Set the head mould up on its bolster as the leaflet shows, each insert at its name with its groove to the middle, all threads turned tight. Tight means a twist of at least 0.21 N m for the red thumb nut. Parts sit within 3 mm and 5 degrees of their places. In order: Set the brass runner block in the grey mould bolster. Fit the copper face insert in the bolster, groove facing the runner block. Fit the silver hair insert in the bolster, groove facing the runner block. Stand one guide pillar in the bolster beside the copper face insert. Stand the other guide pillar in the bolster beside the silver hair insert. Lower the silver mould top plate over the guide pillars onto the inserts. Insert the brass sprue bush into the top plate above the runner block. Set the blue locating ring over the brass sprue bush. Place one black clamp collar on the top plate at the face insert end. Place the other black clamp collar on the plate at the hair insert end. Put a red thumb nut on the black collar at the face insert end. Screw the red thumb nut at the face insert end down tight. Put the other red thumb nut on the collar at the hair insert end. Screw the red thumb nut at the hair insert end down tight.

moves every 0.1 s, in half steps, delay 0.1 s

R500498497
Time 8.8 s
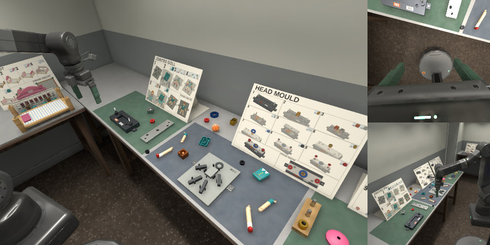C537 R391599429500600500588500452110e359497353

B503498498
B511494491
B523488482
R506502503 B533482474
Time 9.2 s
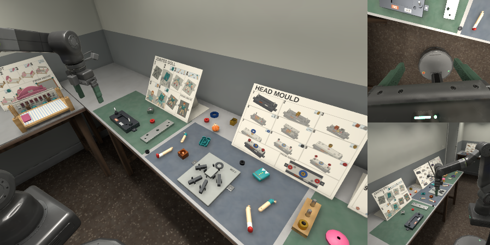C537 R395598429500600500587500451110e361497354

B542476468
B548472463
B552470459
B553469457
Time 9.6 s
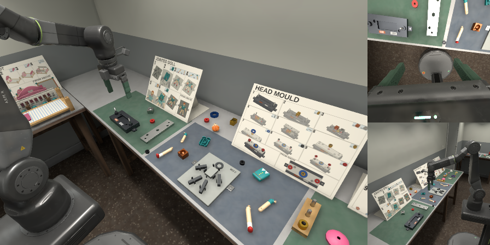C537 R427599435500600500581500442110e383497363

B552470458
B549471461
B544474465
B537479470
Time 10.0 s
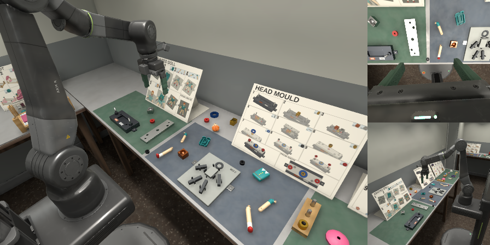C537 R465599437500600500573500432110e412497371

B528485477
B518490486
hold
hold
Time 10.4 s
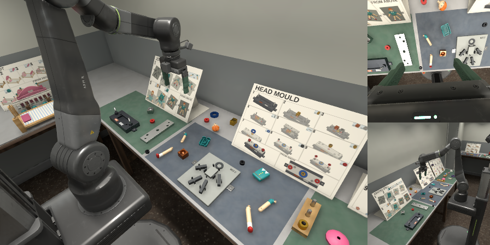C537 R484599436500600500569500428110e429497374

hold
hold
hold
hold
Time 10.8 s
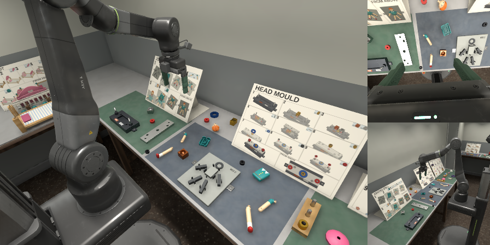C537 R483599436500600500569500428110e430497374

hold
R514510503500500500460
R531526510500500500460
R556546519500502500460
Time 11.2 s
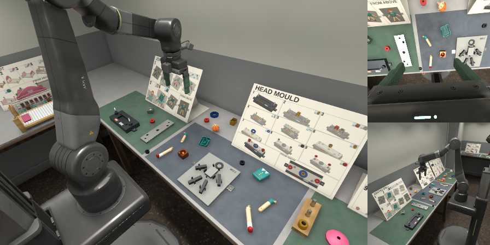C537 R485600437500600500569500428110e431497375

R576562528500502500460
R588572530500500500463
R594576533501502498500
R595576531
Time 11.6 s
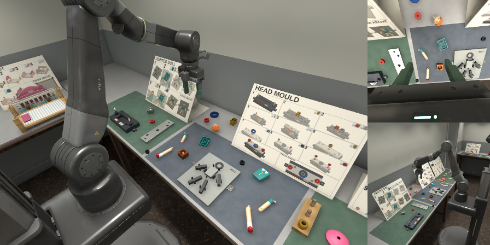C537 R502615443499600499569500427070e443505388

R595576531
R595576531
R594576533501502498500
R594576533
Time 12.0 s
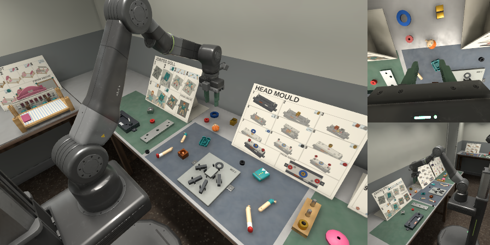C537 R524632451500600499568500427046e461520402

R592574532
R586572531503502499500
R576566528
R552548517
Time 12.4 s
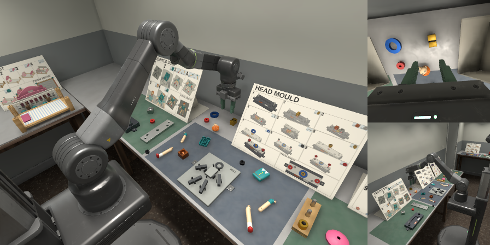C537 R544649458499600500567500426046e476540412

R527530508
R511512506
R504504502
R500500500
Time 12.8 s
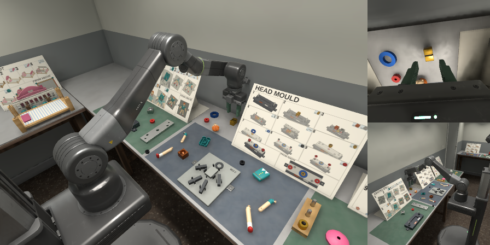C537 R550655460500600500567500426046e482550415

hold
hold
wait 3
R496496498
hold
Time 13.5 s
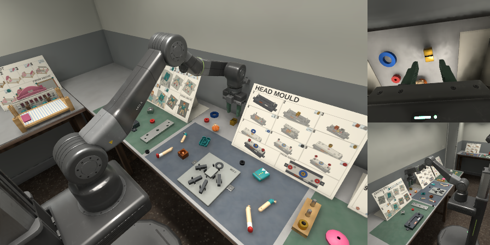C537 R550655460500600500567500426046e482551415

hold
hold
R500514500500494500500
R502534501498490499500
R504550502498490499500
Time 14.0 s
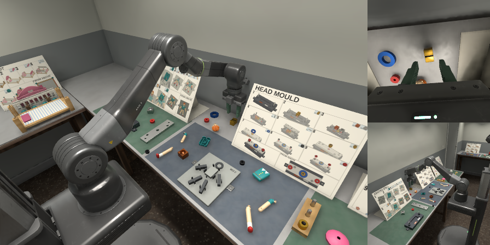C537 R550657460500600500569500427046e483551415

R504554502500490500500
R500542500
R500522500
R498506499
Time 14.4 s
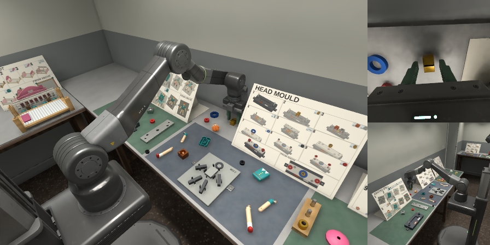C537 R550668461500600499573500431046e485558418

hold
hold
R498500499500500500460
R498500499500500500460
R498498499500500500460
